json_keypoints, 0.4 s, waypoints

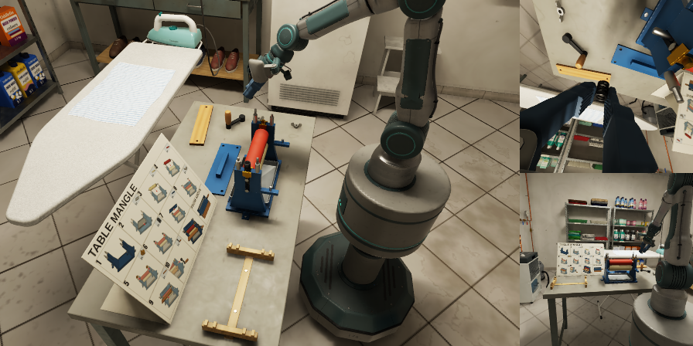R 548 -108 234, 54 4 -84, -3 100 3, 18. Base. Camera 320 943 919, 12 -70 -71, -98 -19 2
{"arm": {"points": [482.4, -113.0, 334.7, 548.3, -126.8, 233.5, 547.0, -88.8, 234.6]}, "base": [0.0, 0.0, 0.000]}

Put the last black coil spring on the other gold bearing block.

{"arm": {"points": [434.5, -40.7, 376.3, 499.7, -45.3, 275.2, 499.1, -25.2, 275.9]}, "base": [0.0, -0.2, 0.000]}
